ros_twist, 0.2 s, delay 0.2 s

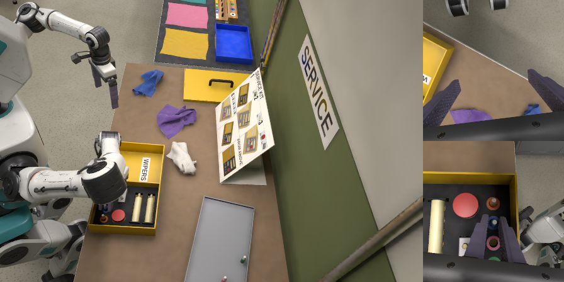R 234 -303 37, -31 -29 -90, -69 72 0, 20. L 437 55 184, 0 0 -100, 0 100 0, 128. Base. Camera 67 -891 1131, 47 44 -77, 78 -61 13

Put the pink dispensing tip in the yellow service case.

right_twist: {linear: {x: 0.012, y: -0.027, z: 0.147}, angular: {x: 0.00, y: 0.00, z: 0.09}}
right_gripper: {position: 0.020}
left_twist: {linear: {x: 0.000, y: 0.000, z: 0.000}, angular: {x: 0.00, y: 0.00, z: 0.00}}
left_gripper: {position: 0.128}
cmd_vel: {linear: {x: 0.000, y: 0.000}, angular: {z: 0.00}}
